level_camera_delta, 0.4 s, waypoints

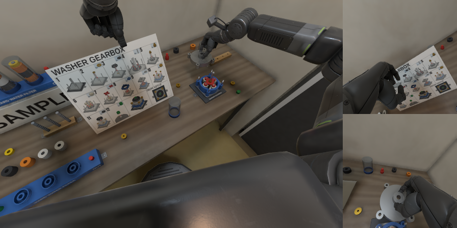R 155 408 574, -30 95 -4, -14 0 99, 13, tips 13 29 123, 15 69 125, 6 45 63, -10 42 56, -22 42 51. L -151 225 363, 1 100 0, 60 0 -80, 6, tips 17 -32 106, 18 -62 108, 6 -44 75, -10 -40 66, -22 -39 59. Base. Head -12 59. Camera 568, 0 87 49, 100 0 0

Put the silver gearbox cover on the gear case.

R552486420500464501487t509540480i508455476m500500500r500500500l500500500 L499500500500500500499t500500500i500500500m500500500r500500500l501500500 B500499500 E500499
